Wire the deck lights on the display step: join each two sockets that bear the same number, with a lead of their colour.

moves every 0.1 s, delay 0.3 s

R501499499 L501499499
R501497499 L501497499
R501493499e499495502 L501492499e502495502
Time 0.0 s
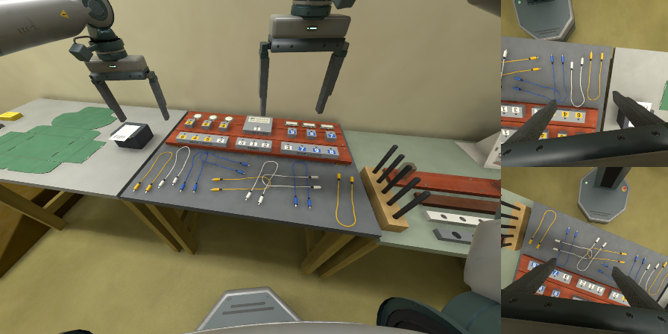C547 R524552345500600500400500494128e603501320 L413575375500600500400500493128e367518304

R500486499e499488502 L501485499e502487502
R500478498e499480502 L501477499e502479502
R500471498e498475501 L500471498e502475502
R501467498e498473500 L500467498e503472502
R501469499e498474501 L500469499e503474502
R501472499e499475501 L501472499e503475503
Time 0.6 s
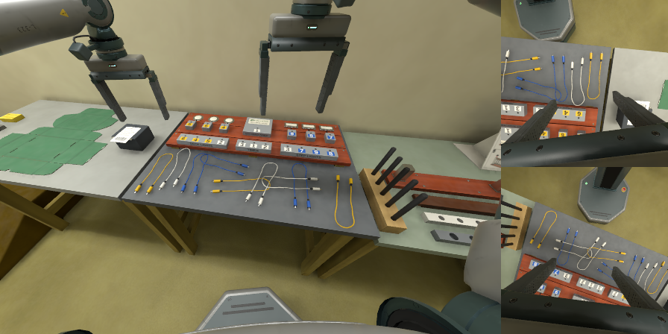C547 R524552345500600500400500494128e603501320 L413574375500600500400500493128e367518304

R500474499e499476502 L501473499e502476503
R500473499e499475502 L501473499e502475503
R500472499e499475502 L501472499e502474502
R501472498e499475502 L500472499e502474502
R501473499e499475502 L500472498e502474502
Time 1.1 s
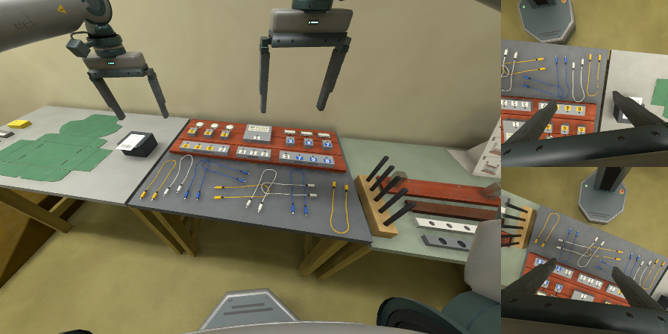C547 R524550345500600500400500494128e603500319 L413573375500600500400500493128e368518304

R501474499e499475502 L501473499e502475502
R501474499e499475502 L501473499e502475503
R501473499e499474501 L501473499e502474503
R501472498e499474501 L501472499e502474502
R501473498e499475502 L501473498e502475502
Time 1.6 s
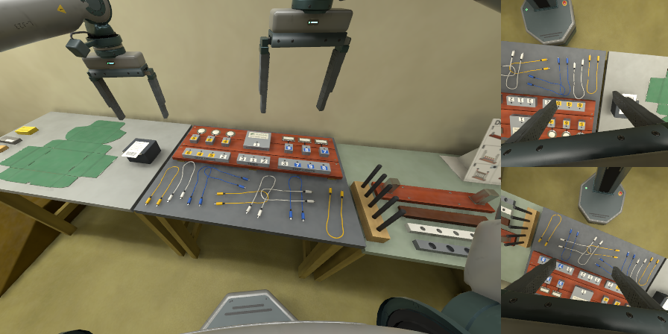C547 R524550345500600500400500494128e603500319 L413573375500600500400500493128e368518304

R500478498e500477503 L501477498e501477502
R500485499e500483503 L500484498e501483503
L500492499
hold
hold
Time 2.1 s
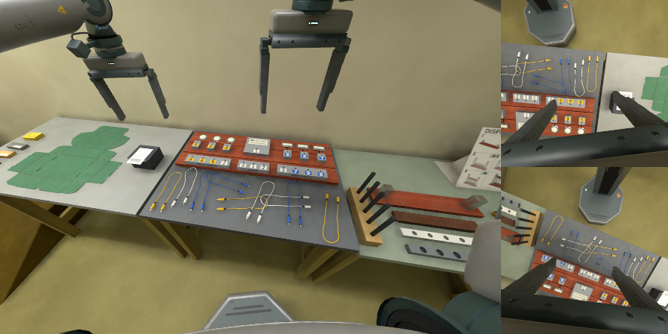C547 R524551345500600500400500494128e603500319 L413573375500600500400500493128e367518304

R501498499
hold
hold
hold
B504505492
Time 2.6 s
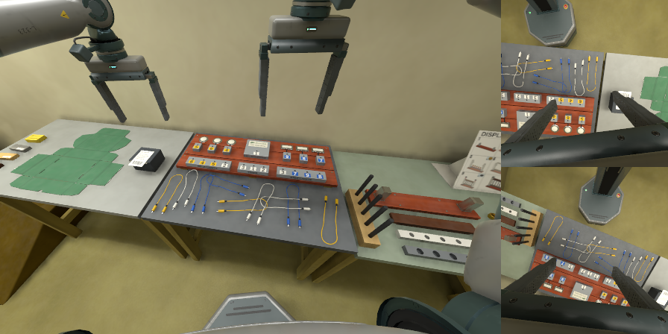C547 R524553345500600500400500494128e603501319 L413575375500600500400500493128e367519303

B511516476
B519529457
B525537445
B528539442
B526535447
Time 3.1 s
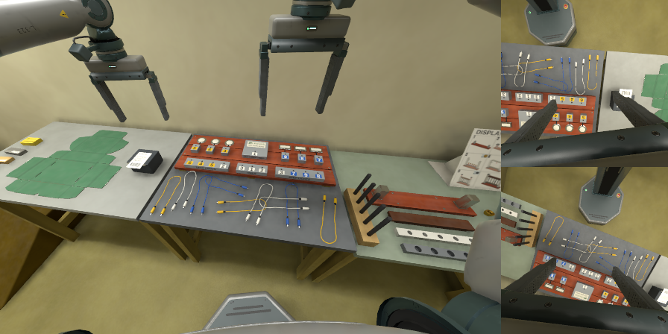C547 R523552345500600500400500494128e602501321 L412574375500600500400500493128e366519305

B520527458
B510515476
hold
hold
hold
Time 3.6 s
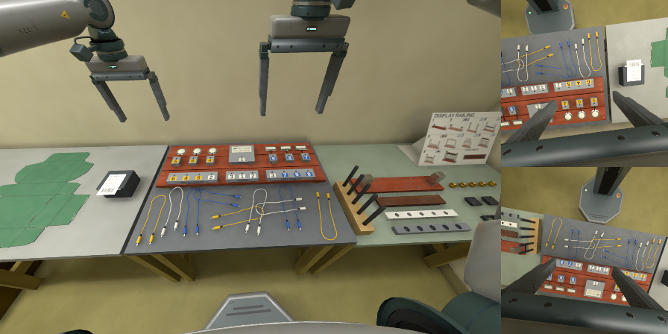C547 R524553345501600499400501494128e605501318 L413575375500600499400500493128e369518302

hold
hold
hold
hold
hold
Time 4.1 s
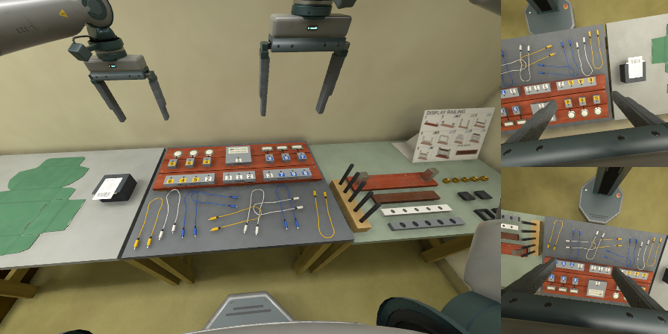C547 R524552345500600500400500494128e603501320 L412574375500600500400500493128e366519304

hold
hold
hold
R501501500500500500460 L500501499500500500460
R506508501501500500460 L501508494501500500460
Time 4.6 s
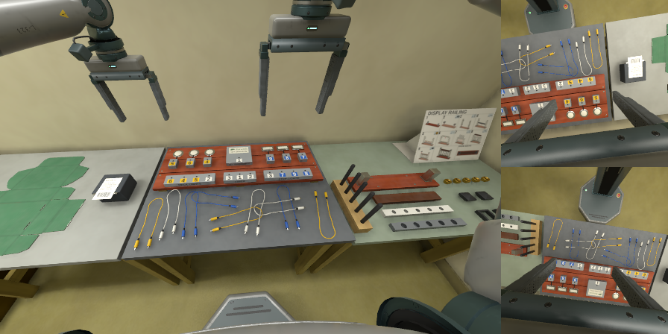C547 R524552345500600500400500494128e603501320 L413574375500600500400500493128e367519304

R512519502502500500460 L502519488503500500460
R522536505504500500500 L503536478506500501460
R530550508506500501500e532531498 L504551471508500501460
R537561511507500501500e539538495 L505562465510500501478
R539565512507500501460e540540492 L505567463510500500500
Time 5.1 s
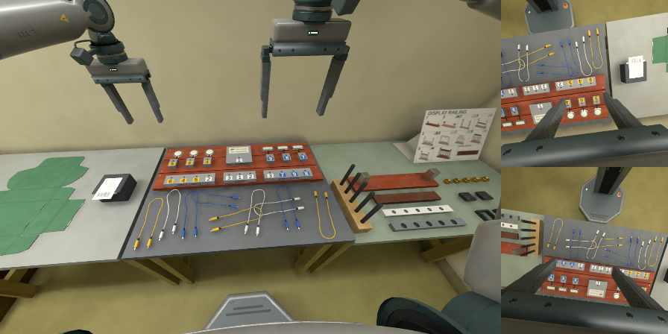C547 R525555345500600501400500494128e605502319 L413577374500600501400500493073e366520302

R540568512507500501460e539542490 L505568462510500500500
R540568512507500500465 L505566462510501500500
R540568512508500500500 L505560466509501500500
R540568512508500500500 L505550471508501500500e486526486
R539567512508500501500 L504537478506500500500e490518490
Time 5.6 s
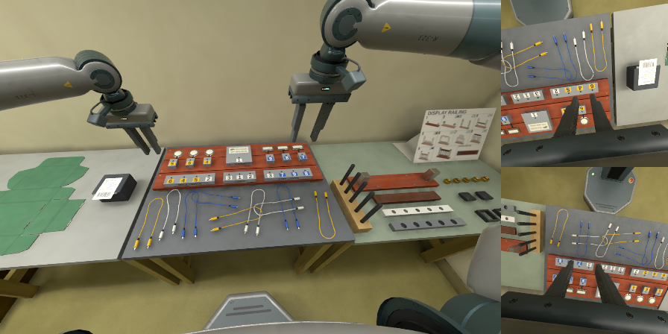C547 R539579350499600510400500494048e620517317 L414602361498599515400499493026e353531293

R538565512507500501500 L503525484504500500500e494513494
R535558510506500501500 L502514491e499507499
R530549508506500500500
R522537506 L500501498
R515525504503500500500
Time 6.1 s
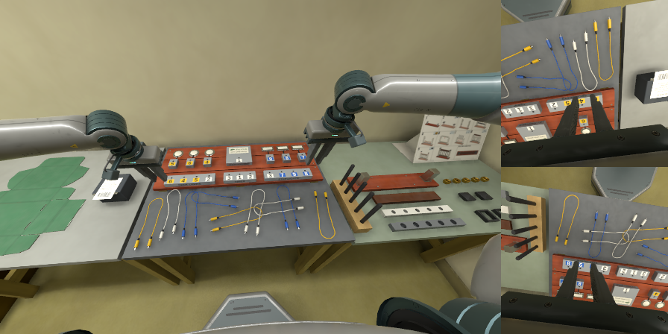C547 R556608356499598520400500494026e635535310 L415623350498597525400500494026e347542286

R508513502502500500500
hold
R501501499
hold
hold
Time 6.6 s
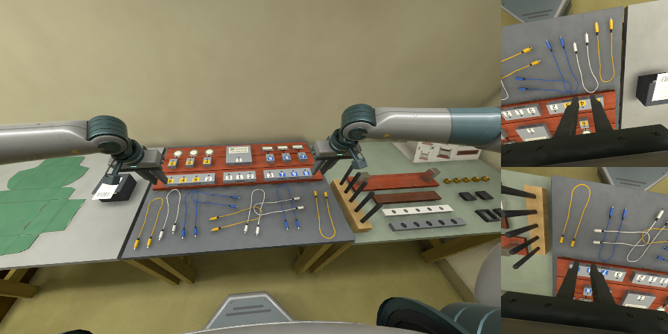C547 R565623359498597525400500494026e641544304 L415624349498597526400500494026e346542286

hold
hold
R500498498 L500499498
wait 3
L498503493496500499500
L495509485491500499500
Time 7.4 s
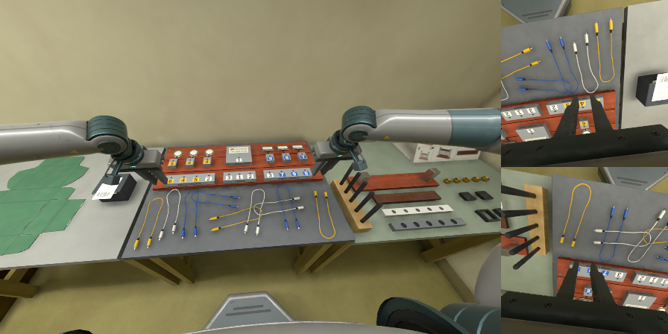C547 R565624358498597526400500493026e641545304 L415624349498597526400500494026e346542286

L490520473482499498500
L487528463475499497500
L484534455469498496500
L483537452466498496500
L483540450465499496500e508519515
L483541451464499496500
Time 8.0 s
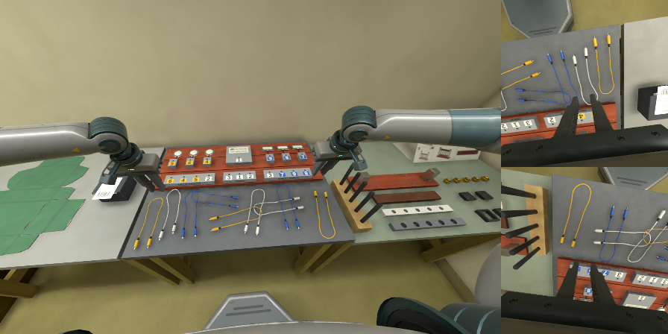C547 R565624358498597526400500493026e641545304 L412629342500600509400500493026e346544286

L484541453465499497500
L485541456467499497500
L487536463471499498500
L489531470476499498500
L492524478482500499500
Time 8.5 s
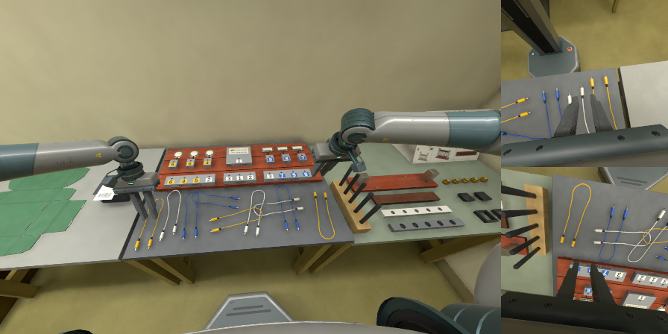C547 R565625358498597526400500493026e641545304 L405648322505591460400501490026e348554291

L495517485488500499500
L498509492494500500500
hold
hold
L500500499500500500500
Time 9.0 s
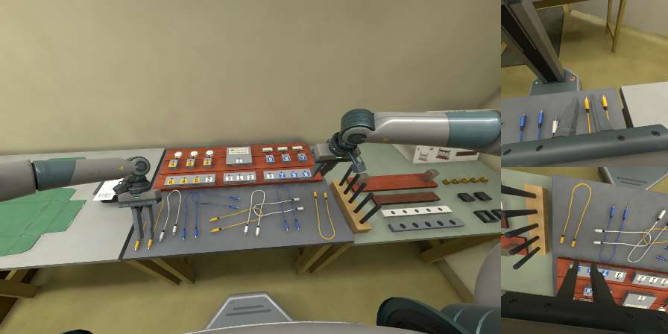C547 R565625358498597526400500493026e641545304 L401660311508573433401501489026e354566297

hold
hold
L500505500500501500500
L500511501
L500517500
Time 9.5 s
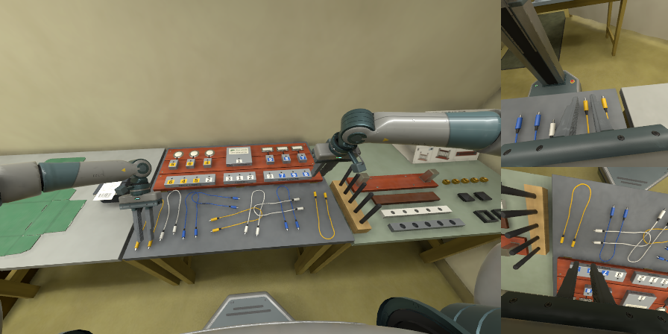C547 R565625358498597526400500493026e641545304 L400662309508571430401500489026e355567298

L500519500500501500500
L500516499
L500511499
L500506499
hold
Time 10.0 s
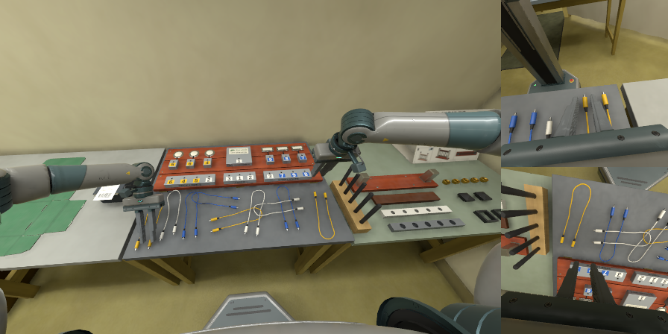C547 R565625358498597526400500493026e641545304 L400668310507570429401500490026e357570299

hold
L500499499500500501474
L500499499
hold
hold
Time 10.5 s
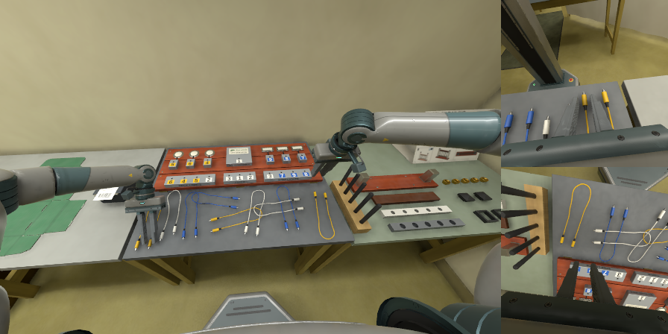C547 R565625358498597526400500493026e641545304 L400670310507571429400500490026e358572300

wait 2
L500491503501500501500
L500482508504499503500
L501469518510498509500
L501461526517497515500e495463501
L502457538523495520500e498456504
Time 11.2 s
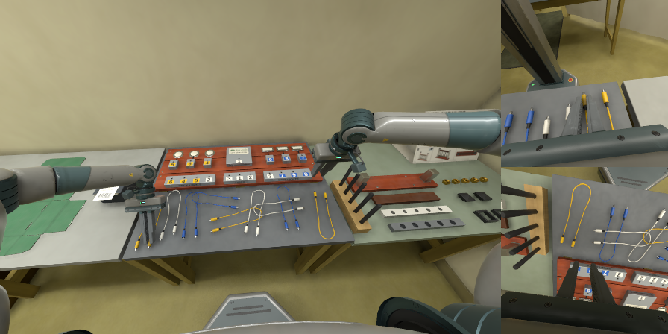C547 R565625358498597526400500493026e641545304 L400669310506571430400499490010e358572300

L502459546526494522500
L502464552528492522500
L502470556530492521500
L502477558532491520500
L503482559533491518500
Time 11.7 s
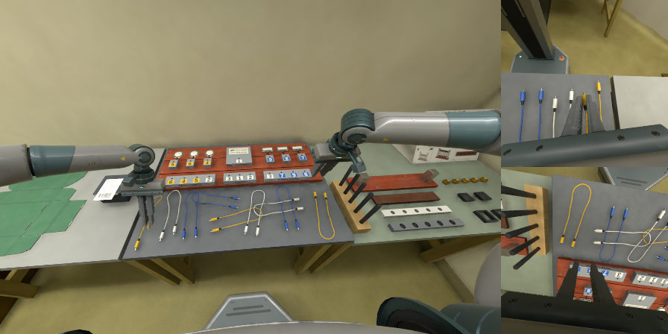C547 R565625358498597526400500493026e641545304 L401654324491587452404479481010e356557300

L503487559534491516500e517487517
L503490559535491515500e517490517
L502494558536492513500
L503496558536492511500
L502501555535493509500
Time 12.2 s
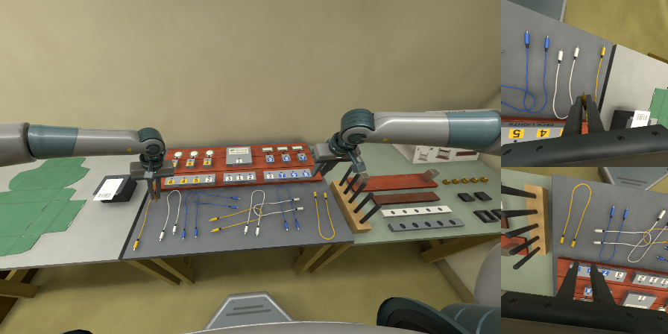C547 R565625358498597526400500493026e641546304 L402645349469595493415469457010e360548305

L502505552534493507500
L502510544531495506500
L502514534527496504500
L501515521520498503500
L500515511514499502500
